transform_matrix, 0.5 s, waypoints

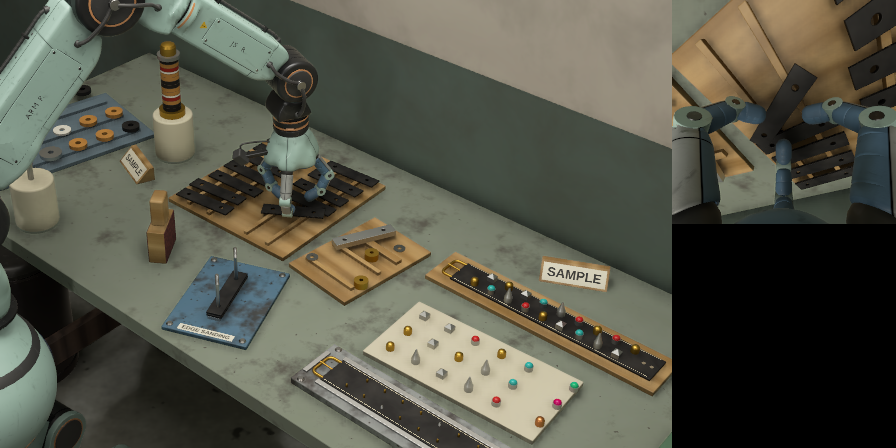R 468 -205 32, 1 -2 -100, 87 49 0, 41, tips 0 -29 133, 25 14 133, -25 14 133. Base. Camera -756 -1235 1133, 65 49 -58, 62 -78 2
matrix: -0.490 0.871 0.014 0.468 0.871 0.490 -0.023 -0.205 -0.027 0.001 -1.000 0.032; gripper: 0.041; thumb: 0.000 -0.029 0.133; index: 0.025 0.014 0.133; middle: -0.025 0.014 0.133
base: 0.000 0.000 0.000

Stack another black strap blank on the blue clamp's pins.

matrix: -0.490 0.871 0.014 0.469 0.871 0.490 -0.023 -0.205 -0.027 0.001 -1.000 0.019; thumb: 0.000 -0.028 0.133; index: 0.024 0.014 0.133; middle: -0.024 0.014 0.133
